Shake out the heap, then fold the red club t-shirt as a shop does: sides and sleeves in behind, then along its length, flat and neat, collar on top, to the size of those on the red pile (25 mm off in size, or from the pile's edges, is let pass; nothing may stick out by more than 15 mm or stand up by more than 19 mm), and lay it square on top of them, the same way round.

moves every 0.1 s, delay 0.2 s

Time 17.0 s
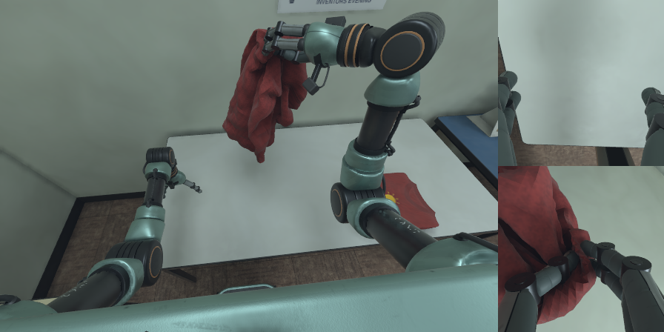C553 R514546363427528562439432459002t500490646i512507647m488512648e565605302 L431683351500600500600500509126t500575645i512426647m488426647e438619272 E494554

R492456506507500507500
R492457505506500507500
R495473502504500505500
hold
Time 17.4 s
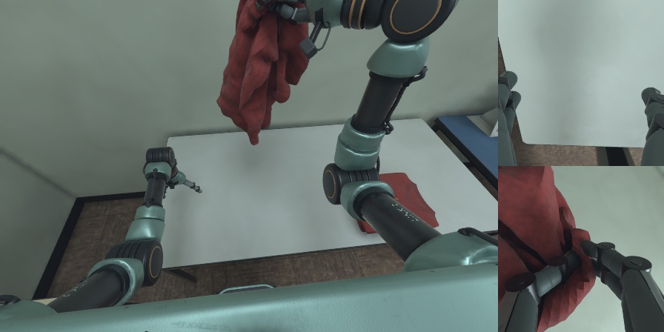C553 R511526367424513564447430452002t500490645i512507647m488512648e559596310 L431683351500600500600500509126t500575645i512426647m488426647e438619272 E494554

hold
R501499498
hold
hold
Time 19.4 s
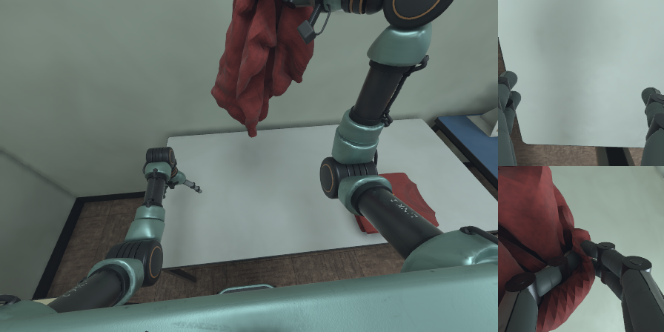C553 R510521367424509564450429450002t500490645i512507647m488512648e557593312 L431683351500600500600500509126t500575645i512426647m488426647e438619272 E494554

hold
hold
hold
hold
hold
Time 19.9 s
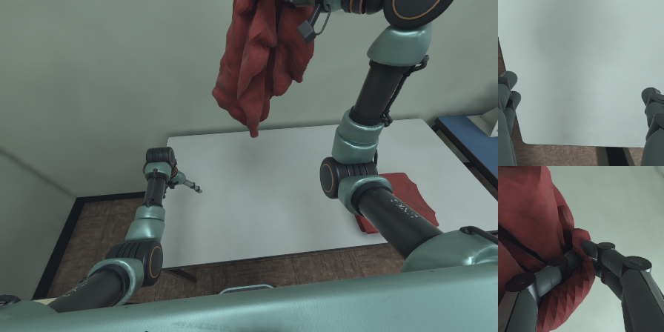C553 R510521367424509564450429450002t500490645i512507647m488512648e557593312 L431683351500600500600500509126t500575645i512426647m488426647e438619272 E494554

R502546494497500496500
R503594490494500491500
R503623490491500488500
R502630494489500487500
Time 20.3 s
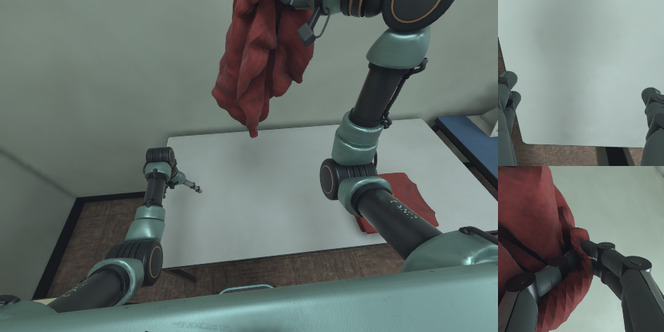C553 R510527367424511564448430451002t500491645i512507647m488512648e558597309 L431683351500600500600500509126t500575645i512426647m488426647e438619272 E494554

R500602496491500489500
R499556497
R499492499499500498500
R500441500
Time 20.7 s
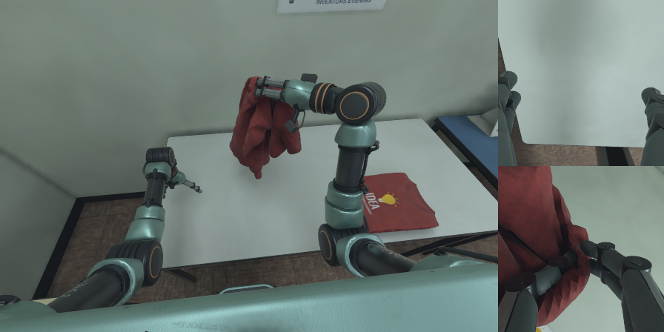C553 R510577365428532562437433461002t500490646i512507647m488511648e557621280 L431683352500600500600500509126t500575645i512426647m488426647e438619272 E494554

R500411500
R500424499
R500458497
R500510497
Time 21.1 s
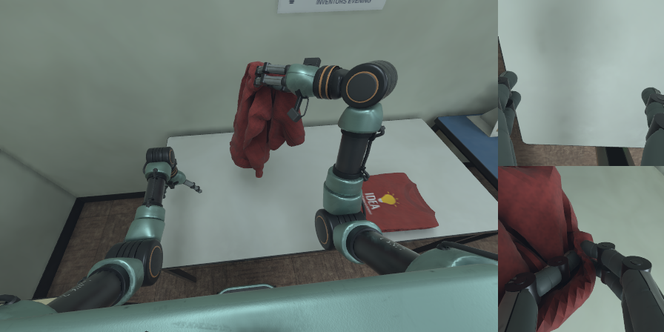C553 R510561365429534561436434462002t500490646i512507647m488512648e555612294 L431683352500600500600500509126t500575645i512426647m488426647e438619272 E494554

R501555497
R501584498
R502582498
R501548498
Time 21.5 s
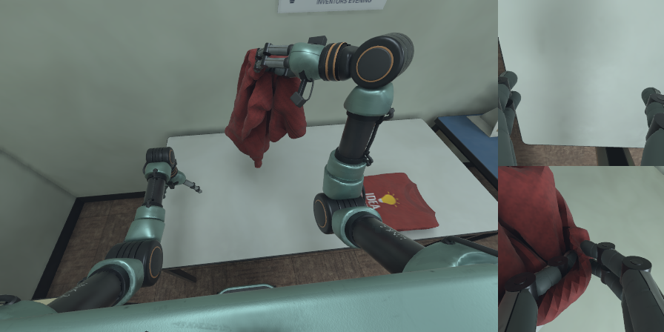C553 R510556365429534561435434462002t500490646i512507647m488512648e556612294 L431683351500600500600500509126t500575645i512426647m488426647e438619272 E494554

R500506499500500500500
R499453500
R499418500
R500412499
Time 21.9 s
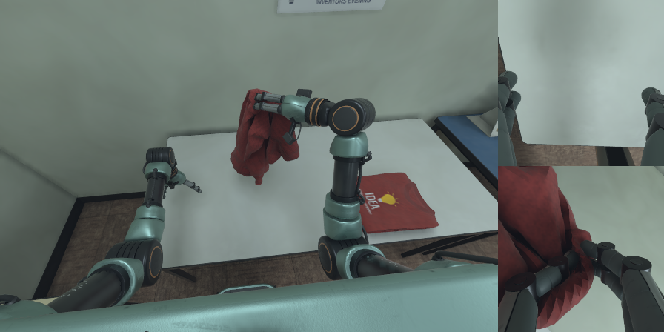C553 R510582365428534561436434462002t500490646i512507647m488512648e557622278 L431683352500600500600500509126t500575645i512426647m488426647e438619273 E494554

R500449498
R501494497
R501543497
R501578497
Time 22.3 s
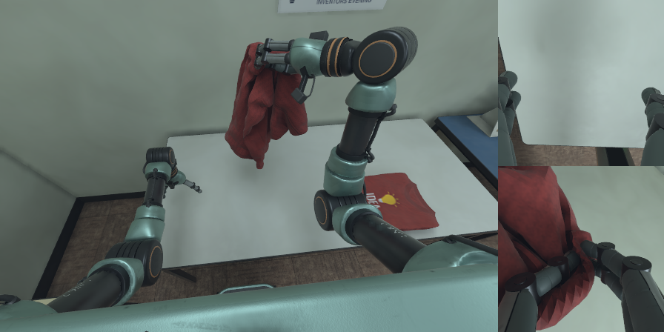C553 R511554365429534561436434462002t500490646i512507647m488512648e555607300 L431683351500600500600500509126t500575645i512426647m488426647e438619272 E494554

R501590498
R500573498
R500550499
R500524499
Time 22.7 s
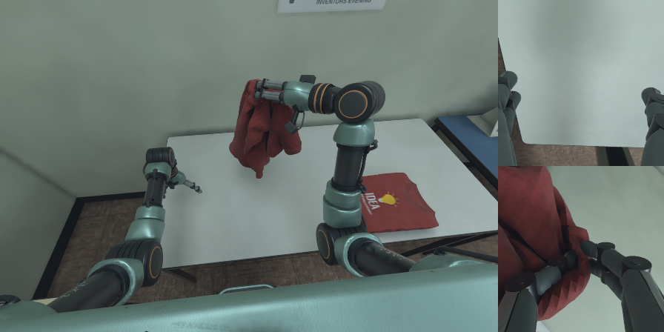C553 R510579365428534561436434462002t500490646i512507647m488512648e557621279 L431683351500600500600500509126t500575645i512426647m488426647e438619272 E494554

hold
R500499499
hold
hold
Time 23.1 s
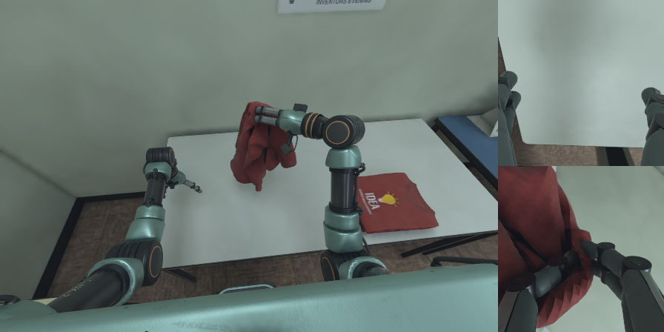C553 R510593365428534561436434462002t500490646i512507647m488512648e558626269 L431683352500600500600500509126t500575645i512426647m488426647e438619272 E494554

hold
hold
hold
hold
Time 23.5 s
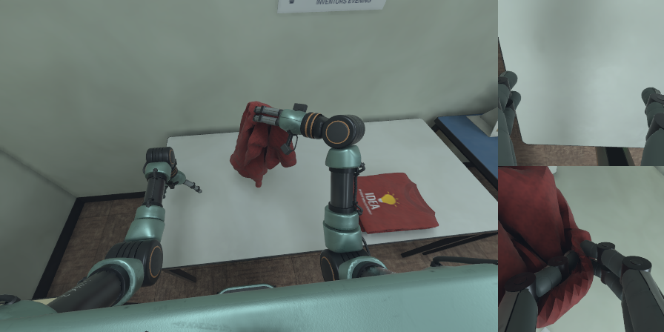C553 R510593365428534561436434462002t500490646i512507647m488512648e558625269 L431683352500600500600500509126t500575645i512426647m488426647e438619272 E494554

hold
hold
hold
hold
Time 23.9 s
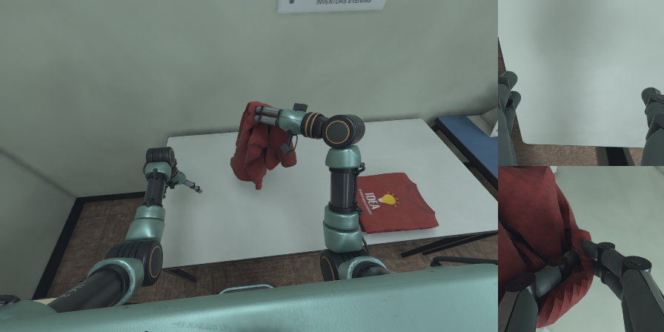C553 R510593365428534561436434462002t500490646i512507647m488512648e558625269 L431683352500600500600500509126t500575645i512426647m488426647e438619272 E494554

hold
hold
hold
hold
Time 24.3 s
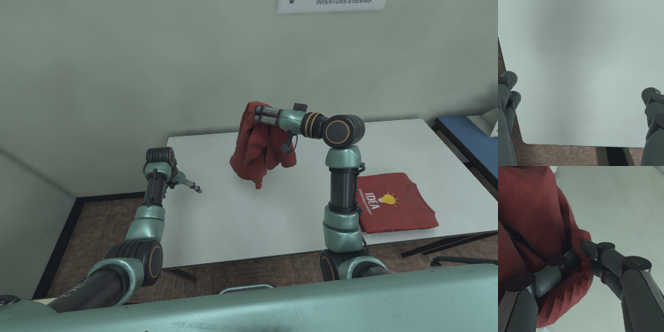C553 R510593365428534561436434462002t500490646i512507647m488512648e558625269 L431683352500600500600500509126t500575645i512426647m488426647e438619272 E494554

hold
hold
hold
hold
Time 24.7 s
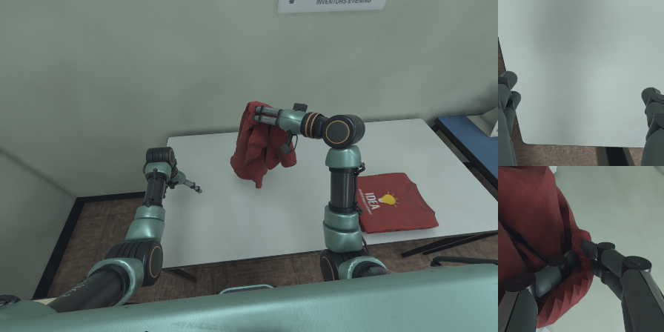C553 R510593365428534561436434462002t500490646i512507647m488512648e558625269 L431683352500600500600500509126t500575645i512426647m488426647e438619272 E494554

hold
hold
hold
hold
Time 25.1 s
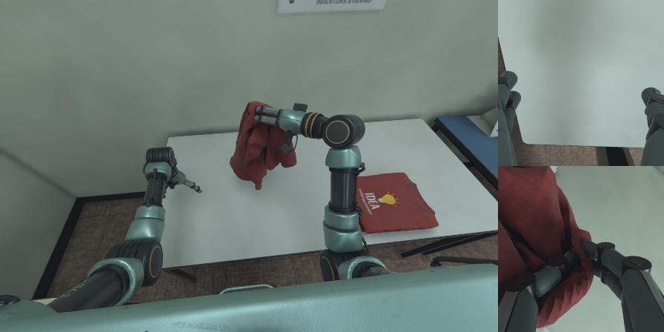C553 R510593365428534561436434462002t500490646i512507647m488512648e558625269 L431683352500600500600500509126t500575645i512426647m488426647e438619272 E494554

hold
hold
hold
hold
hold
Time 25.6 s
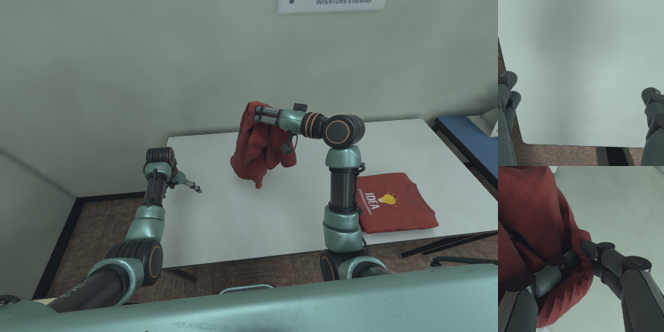C553 R510593365428534561436434462002t500490646i512507647m488512648e558625269 L431683352500600500600500509126t500575645i512426647m488426647e438619272 E494554

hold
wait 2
L506498496505505498500t500498500i500502500m500502500
L512497494510509496500t500494502i500505502m500505502
L515497492513511495500t500497500i500503500m500503500
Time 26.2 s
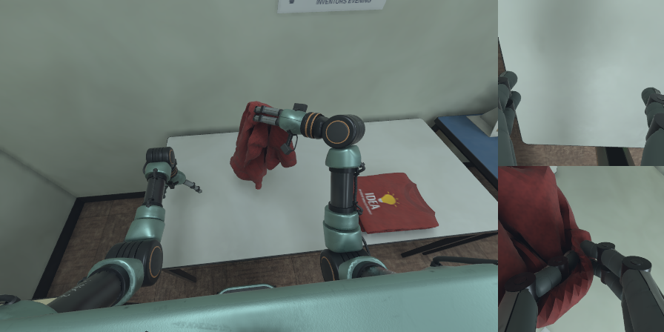C553 R510593365428534561436434462002t500490646i512507647m488512648e558625269 L431683352500600500600500509126t500575645i512426647m488426647e438619272 E494554

L515496493513511494500t500494502i500505502m500505502
L515497493513512494500t500484504i500512503m500512503
L514497494513512494500t500498499i500503499m500503499
L515498494513512494500t500501498i500500498m500500498
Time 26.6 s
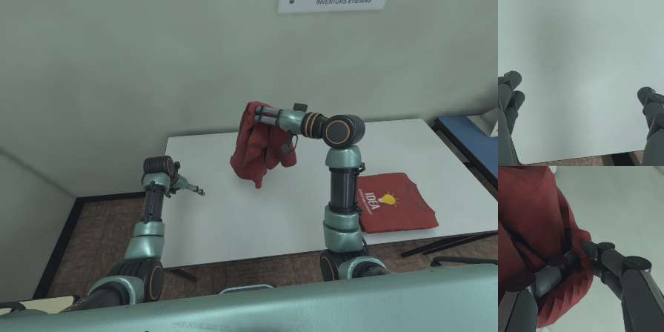C553 R510593365428534561436434462002t500490646i512507647m488512648e558625269 L436682350508599515600493494123t500570646i512430648m488430648e439624261 E494554

L515497494513511495500t500505496i500498497m500498497
L514497493512511495500t500500499i500501499m500501499
L514497493512511494500t500496499i500504499m500504499
R500498498 L514497494513511494500t500495500i500505500m500505500
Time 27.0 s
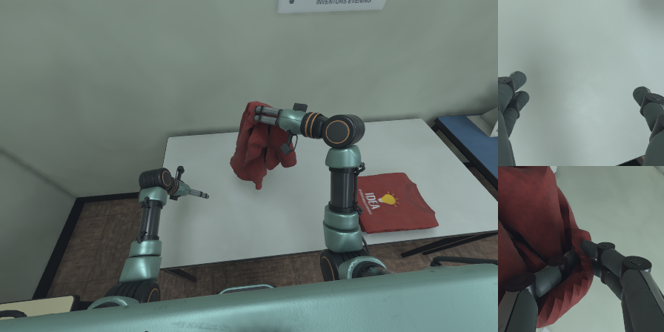C553 R510593365428534561436434462002t500490646i512507647m488512648e558625269 L442682348518594529597488478114t500566647i512435647m488435647e439628251 E494554

L514498494513511494500t500491501i500506501m500506501
L514498494513511495500t500481502i500514502m500514502
L514498494513511495500t500499500i500505500m500505500
L514498494513512494500t500503499
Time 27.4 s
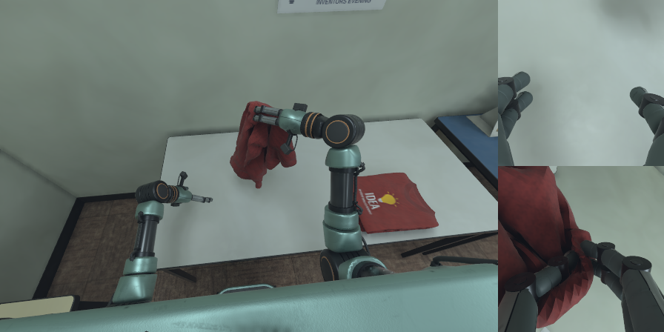C553 R510593365428534561436434462002t500490646i512507647m488512648e558625270 L449680346533584542590486458104t500561646i512440647m488440647e437629242 E494554

L514497494513512494500t500505499i500500499m500500499
L515497494512512494500t500500499
L515498494512511494500t500495500i500504500m500504500
L514498495513511495500i500502500m500502500
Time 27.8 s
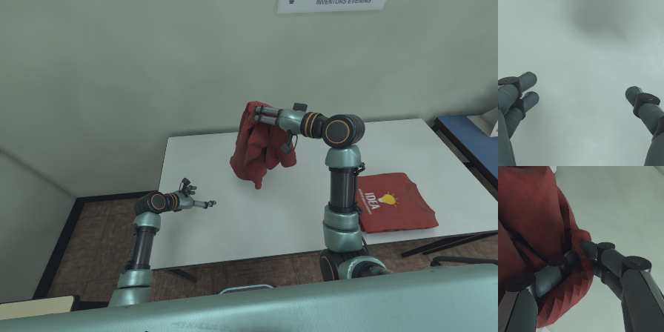C553 R510593365428534561436434462002t500490646i512507647m488512648e558625270 L455679344547573550581489442095t500558646i512446647m488446647e435629236 E494554

L514498494513511495500t500487500i500508500m500508500
L514498494513512494500t500497500i500504500m500504500
L517498495513511494500t500498500i500504500m500504500
L527499497512507491500t500501500i500504500m500504500
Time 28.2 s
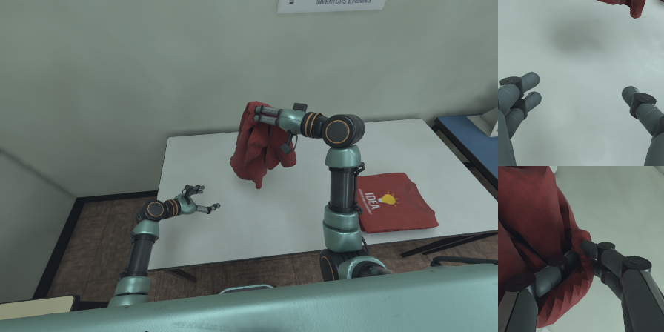C553 R510593365428534561436434462002t500490646i512507647m488512648e558625270 L461679343558561553571494430088t500553646i512449647m488449647e434629233 E494554

L540500499511502488500t500495500i500504500m500504500
L547501500511500486500t500491500i500504500m500504500
L549501500511500486500t500493500i500505500m500505500
L548500501511500487500t500492500
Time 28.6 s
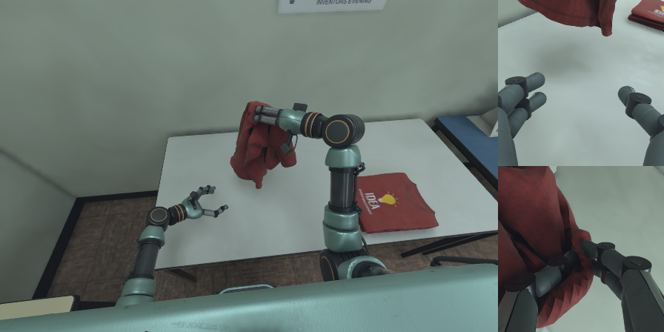C553 R510593365429534561436434462002t500490646i512507647m488512648e558625270 L473678341572541556561499421076t500548646i512455647m488455647e439629233 E494554

L545500501511500487500t500496500i500505500m500505500
L528500500507500492500t500496500i500505500m500505500
L510499499503500497500i500501500m500501500
Lt500490498i500507499m500507499
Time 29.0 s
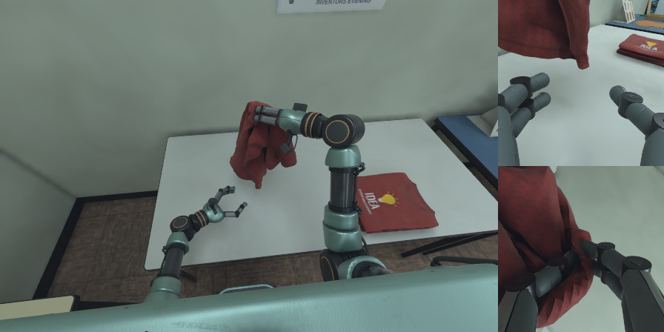C553 R510593365428534561436434462002t500490646i512507647m488512648e557625270 L490678342577520560561500421064t500540646i512459647m488459647e450629237 E494554

Lt500499500i500502500m500502500
Lt500501500i500502500m500502500
hold
hold
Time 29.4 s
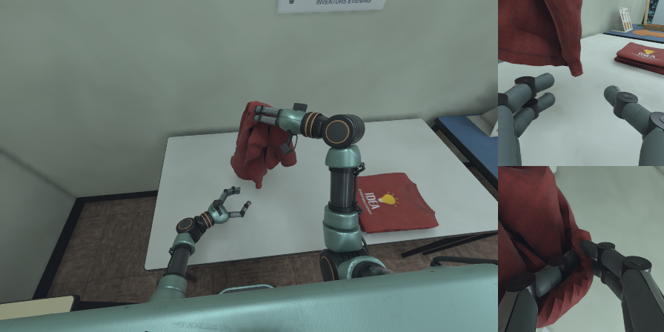C553 R510593365428534561436434462002t500490646i512507647m488512648e558625270 L495678342578514561562500421051t500533645i512465646m488465646e451629238 E494554

L500499498
hold
hold
hold
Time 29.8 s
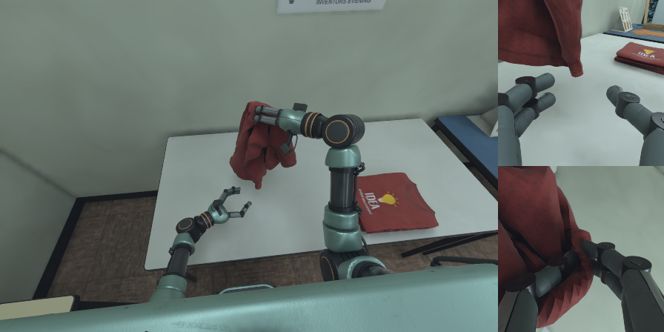C553 R510593365428534561436434462002t500490646i512507647m488512648e558625270 L495678342578514561561500421055t500536646i512465647m488465647e451629238 E494554

hold
hold
hold
hold
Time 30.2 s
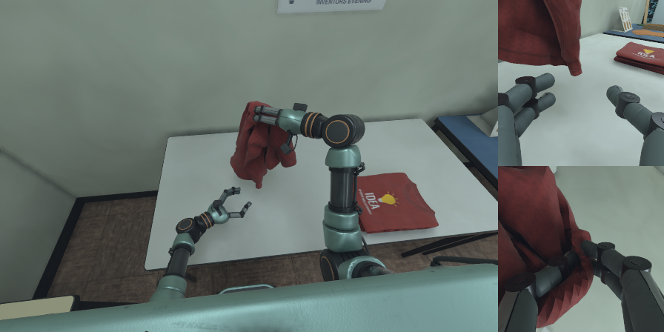C553 R510593365428534561436434462002t500490646i512507647m488512648e558625270 L495678342578514561561500421055t500536646i512465647m488465647e451629238 E494554

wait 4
L508500506t500499500i500501500m500501500
L516502513
L520502517t500495499i500504499m500504499
L515503513t500499500i500501500m500501500
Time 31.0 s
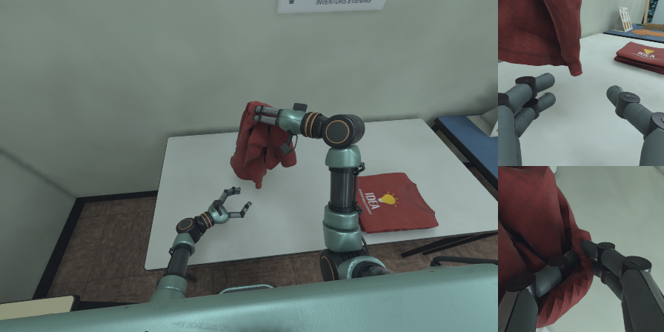C553 R510593365428534561436434462002t500490646i512507647m488512648e558625270 L496678343578514561561500421055t500536646i512465647m488465647e452629239 E494554

L508501507
hold
hold
hold
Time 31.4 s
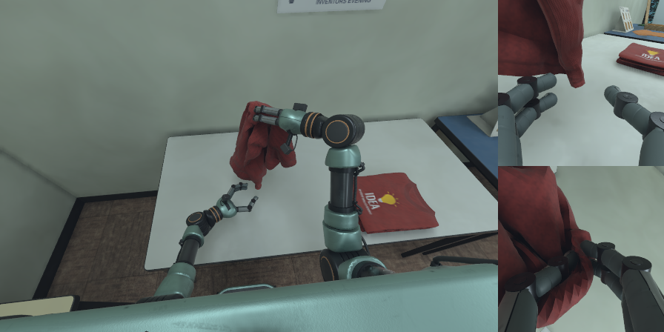C553 R510593365428534561436434462002t500490646i512507647m488512648e557625269 L502679348578514561561500421051t500534646i512466646m488466646e454627246 E494554

hold
L500499499
hold
hold
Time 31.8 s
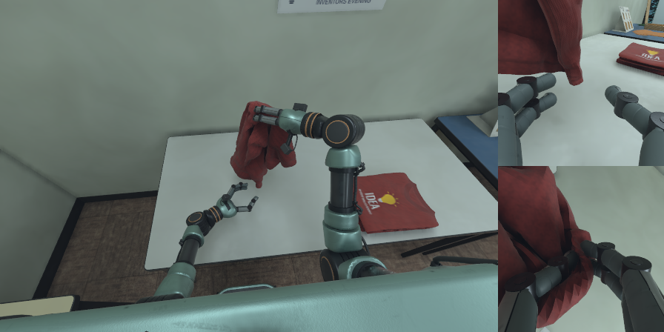C553 R510593365428534561436434462002t500490646i512507647m488512648e558625270 L502679348578514561561500421052t500535646i512466647m488466647e455627246 E494554

hold
hold
hold
hold
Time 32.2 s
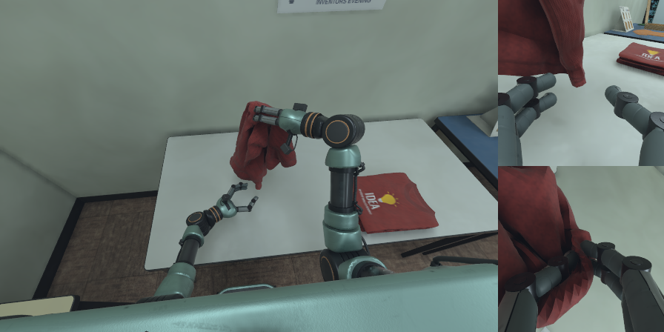C553 R510593365428534561436434462002t500490646i512507647m488512648e558625270 L502679348578514561561500421052t500535646i512466647m488466647e454627246 E494554

hold
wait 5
R498499497 L501499500500502500500i500501500m500501500
R497498495 L502499500500504500500
R496498494 L502499501500504500500
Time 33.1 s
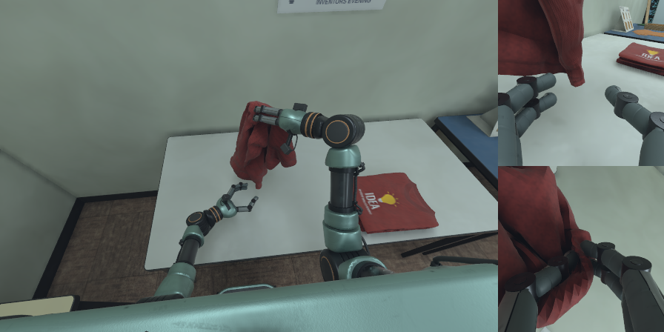C553 R510593365428534561436434462002t500490646i512507647m488512648e558625270 L502679348578514561561500421052t500535646i512466647m488466647e455627246 E494554

R495498493 L502500501500504500500t500498500
R495498493 L503500501500504500500t500499500
R496498493 L503499501500505500500
R496498494 L503500501500504500500
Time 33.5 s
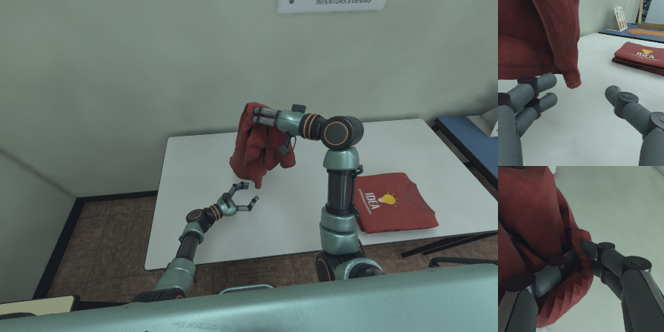C553 R509593363428534561436434462002t500490646i512507647m488512648e555626268 L503680349581514557557500418051t500535646i512467647m488467647e454627249 E494554

R496498494 L502500501500504500500t500499500
R496498494 L503499501500504500500i500501500m500501500
R495499494 L503499501500504500500
R495498494 L503499501500504500500
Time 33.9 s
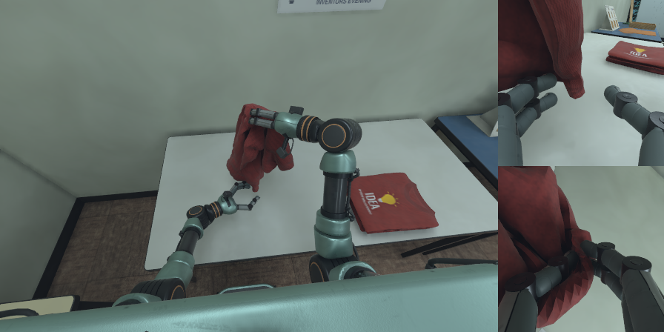C553 R507592361428534561436434462002t500490646i512507647m488512648e550626266 L505680349585514551552500415050t500534646i512467647m488467647e452626254 E494554

R496498494 L502500500500504500500
hold
L501499499
hold
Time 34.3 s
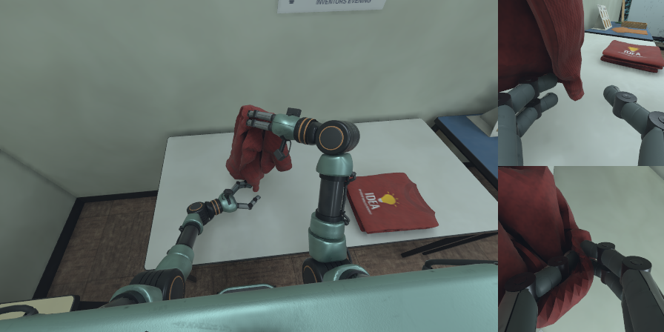C553 R506592359429534561436434462002t500490646i512507647m488512648e546626264 L506680350587514547548500412049t500533646i512467647m488467647e452625259 E494554

hold
hold
hold
hold
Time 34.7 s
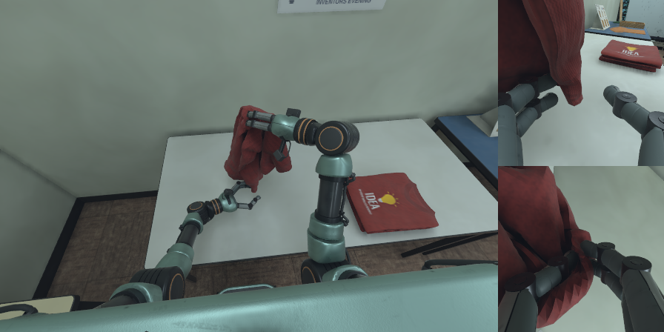C553 R505592359428534561436434462002t500490646i512507647m488512648e546626264 L506680350588514546546499411049t500533646i512467647m488467647e452625259 E494554

hold
hold
hold
hold
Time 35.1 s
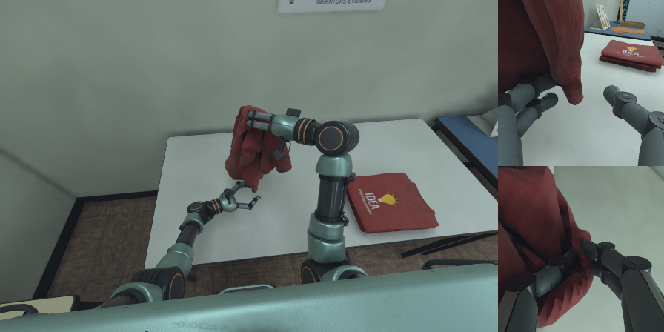C553 R505592359428534561436434462002t500490646i512507647m488512648e546626264 L506680350588514546546499411049t500533646i512467647m488467647e452625259 E494554

hold
hold
hold
hold
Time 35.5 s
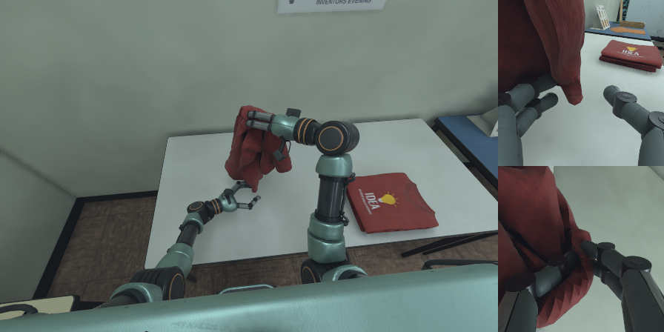C553 R505592359428534561436434462002t500490646i512507647m488512648e546626264 L506680350588514546546499411049t500533646i512467647m488467647e452625259 E494554

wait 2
Lt500497500i500503500m500503500
Lt500494500i500505500m500505500
Li500505500m500505500
Lt500494500i500505500m500505500
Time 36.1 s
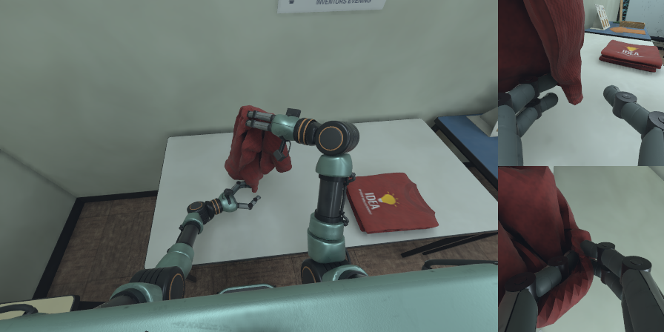C553 R505592359428534561436434462002t500490646i512507647m488512648e546626264 L506680350588514546546499411049t500533646i512467647m488467647e452625259 E494554

Lt500494500i500505500m500505500
Lt500494500i500505500m500505500
Lt500494500i500505500m500505500
Lt500494500i500505500m500505500
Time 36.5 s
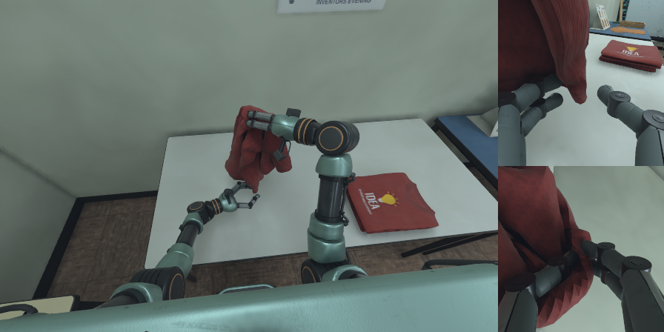C553 R505592359428534561436434462002t500490646i512507647m488512648e546626264 L506680350588514546546499411035t500525646i512474647m488474647e452625259 E494554

Lt500494500i500505500m500505500
Lt500494500i500505500m500505500
Lt500494500i500505500m500505500
Lt500494500i500505500m500505500
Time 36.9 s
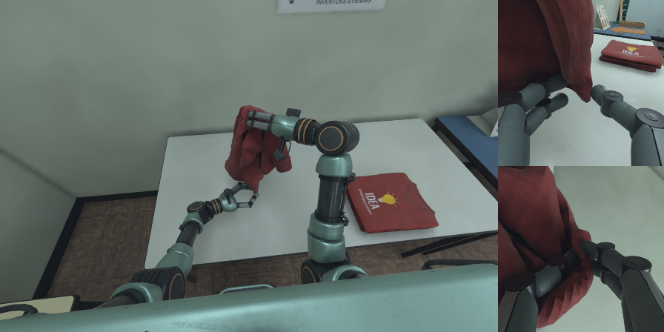C553 R505592359428534561436434462002t500490646i512507647m488512648e546626264 L506680350588514546546499411022t500518646i512479647m488479647e452625259 E494554

Lt500494500i500505500m500505500
Lt500494500i500505500m500505500
Lt500494500i500505500m500505500
Lt500494500i500505500m500505500
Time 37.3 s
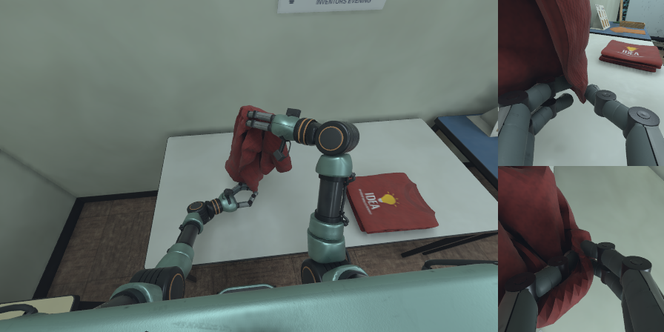C553 R505592359428534561436434462002t500490646i512507647m488512648e546626264 L506680350588514546546499411009t500511646i512485647m488485647e452625259 E494554

Lt500494500i500506500m500505500
Li500506500m500506500
Li500507499m500506499
Lt500497498i500508498m500507499
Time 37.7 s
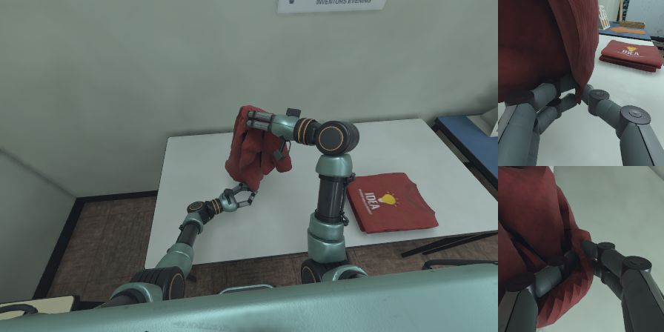C553 R505592359428534561436434462002t500490646i512507647m488512648e546626264 L506680350588514546546499411000t500505647i512489647m488490647e452625259 E494554

Li500509498m500508499
Li500504498m500508499
Lt500486494i500510496m500509496
Lt500474486i500518490m500517490
